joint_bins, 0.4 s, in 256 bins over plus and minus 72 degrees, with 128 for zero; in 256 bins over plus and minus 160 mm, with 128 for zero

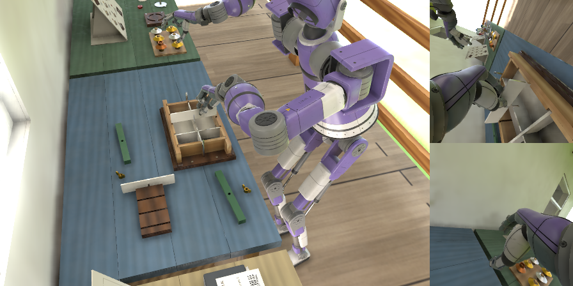R joints 97 117 -85 133 16 -53 103, 394 -531 223, 52 -22 -83, 55 -66 52, 67, tips 15 6 124, 23 88 125, 6 88 125, -10 40 66. L joints 106 18 -102 119 32 -47 17, 405 -146 94, 55 -12 -83, 12 99 -6, 0, tips 15 -41 124, 24 -55 126, 7 -55 126, -10 -39 61. Torso joints 454. Base. Camera 749 875 946, -26 -68 -69, -93 37 0

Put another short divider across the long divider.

128 128 128 128 128 128 128 179 128 128 128 128 128 128 128 128 128 128 128 128 128 128 125 127 126 130 129 0 128 128 128 128 128 128 128 128 128 128 128 128 128 128 128 128
